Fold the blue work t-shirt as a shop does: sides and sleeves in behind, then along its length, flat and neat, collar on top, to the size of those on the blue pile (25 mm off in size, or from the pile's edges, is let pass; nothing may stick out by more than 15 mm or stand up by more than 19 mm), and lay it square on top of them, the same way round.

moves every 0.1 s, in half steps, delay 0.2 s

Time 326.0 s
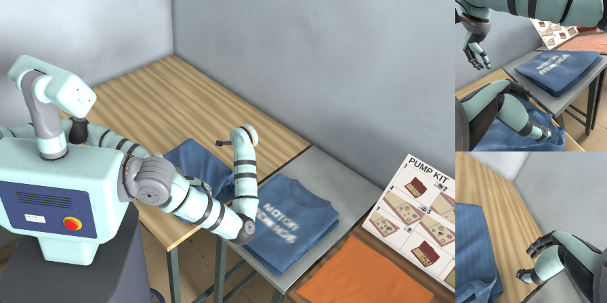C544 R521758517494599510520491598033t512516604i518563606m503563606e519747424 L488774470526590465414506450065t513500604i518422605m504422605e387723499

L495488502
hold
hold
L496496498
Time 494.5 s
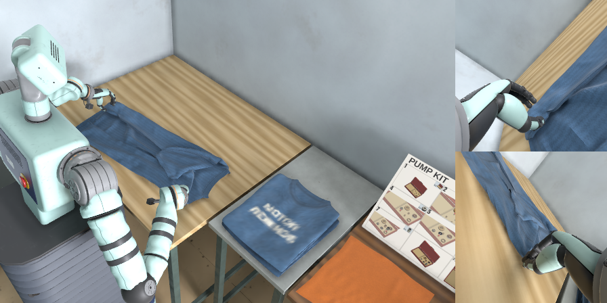C544 R472787477503599511528489596000t511536604i517540605m504538605e452754379 L388768588514598516437521425027t512481604i518441605m504441605e302756541

R500462500504496500500t502511496i500493497m500499498
R502464505504494500500
R501466512503494499500t502509497i500495498m500500499
R499468515503496499500t501504499i499498499m500501500
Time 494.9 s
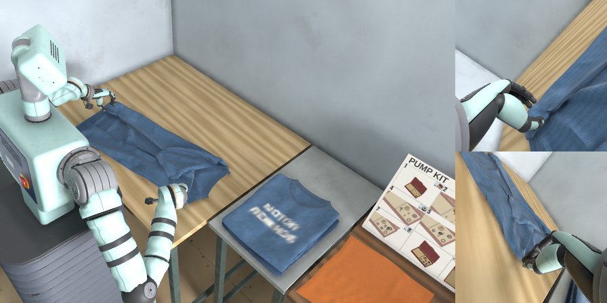C544 R472780475503599513525487596000t512536604i517540605m504538605e455750376 L388768588514598516437521425027t512481604i518441605m504441605e302756541

R500470518504496500500t501501499i499499499
R501472521504496500500
R498474521503496499500
R499478520
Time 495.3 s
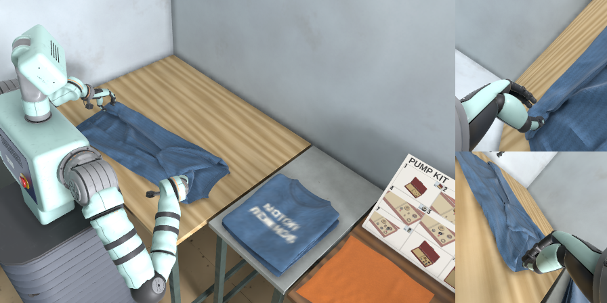C544 R473773479503599516521484596000t512535604i518542605m504541605e462749379 L388768588514598516437521425027t512481604i518441605m504441605e302756541

R500482518503498499500t500503499i500498500
R500486513
R498490508
R498494504
